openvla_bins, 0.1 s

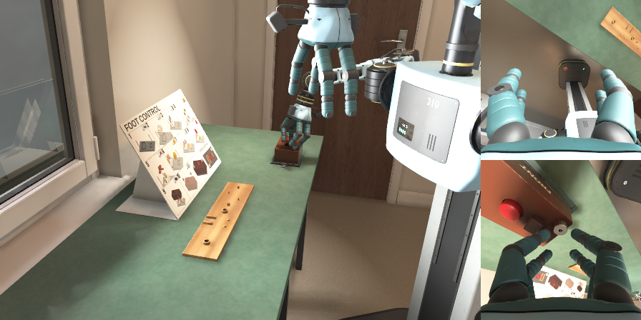R 183 -68 1507, -28 93 23, 50 35 -80, 29, tips 18 -22 131, 19 22 131, -19 22 131, -19 -22 131. L 125 -100 661, -2 92 39, -26 -38 89, 112, tips 19 66 131, 19 -66 131, -19 -66 131, -19 66 131. Base. Camera 617, 2 -92 -39

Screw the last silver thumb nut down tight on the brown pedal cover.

131 129 127 128 90 112 65 128 128 128 128 128 128 128 128 128 128 128 128 128 128 128 128 128 128 255 128 128 128 128 128 128 128 128 128 128 128 128 128 128 128
